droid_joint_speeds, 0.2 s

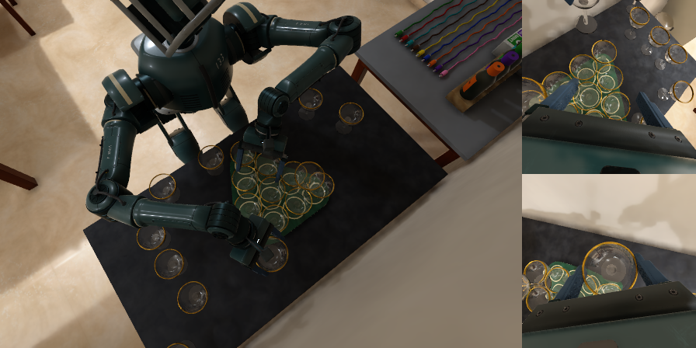R joints 102 34 -84 77 -95 72 19, 641 -148 262, 52 24 -82, 43 -90 1, 86. L joints 113 29 -91 112 -88 58 35, 440 -38 255, 36 -50 -78, -80 -59 1, 104. Torso joints 257. Base. Camera 665 -207 1044, -26 21 -94, 61 79 1

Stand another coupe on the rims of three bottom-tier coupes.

[0.16, -0.11, 0.12, 0.23, 0.19, 0.18, -0.04, 0.25, -0.16, -0.36, 0.01, 0.14, -0.19, -0.30, -0.04, 0.05, 0.003, 0.000, 0.000, 0.00]
